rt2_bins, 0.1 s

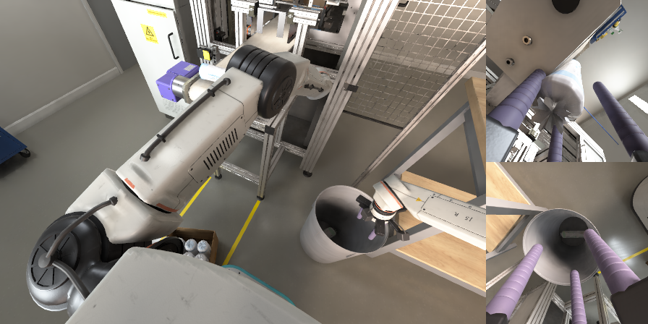R 570 -275 628, 6 -23 -97, -99 -11 -4, 78. L 763 344 940, -5 98 -21, -87 6 49, 84. Head 29 53. Camera 122 34 1365, 52 29 -80, 48 -88 0

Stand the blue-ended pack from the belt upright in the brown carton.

0 128 128 128 128 128 128 84 128 128 128 128 128 128 71 128 128
